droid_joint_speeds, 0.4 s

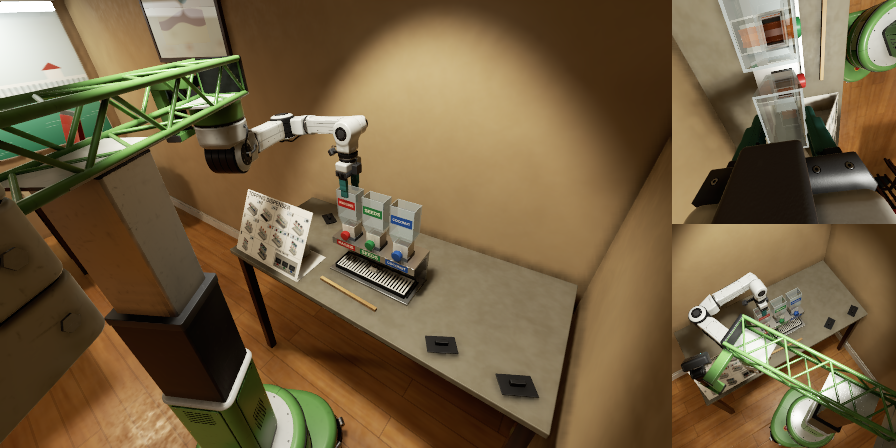R joints 3 85 87 115 -87 -95 2, 520 -332 366, 0 0 -100, -86 50 0, 55. Torso joints 590. Base. Camera -475 -464 890, 82 16 -55, 14 -99 -8

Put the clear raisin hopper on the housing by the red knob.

[0.00, 0.00, 0.00, 0.00, 0.00, 0.00, 0.00, 0.27, 0.000, 0.000, 0.000, 0.000]
